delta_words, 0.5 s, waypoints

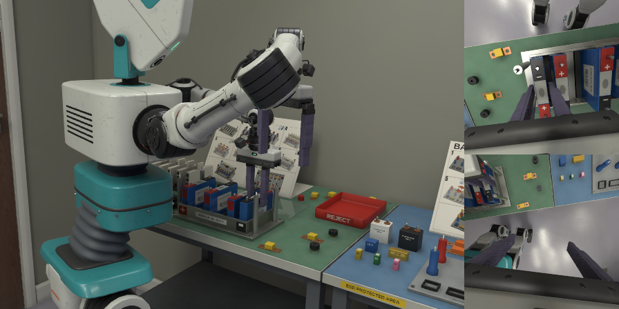R 125 271 1105, 0 100 0, 61 0 -79, 128. L 87 489 1396, 0 100 0, -82 0 58, 35. Base. Camera 1399, 1 24 97, 100 -3 0

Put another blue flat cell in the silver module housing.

R right 0 L left 29 up 67 away 20 tipaway 0 open 3 B500500500
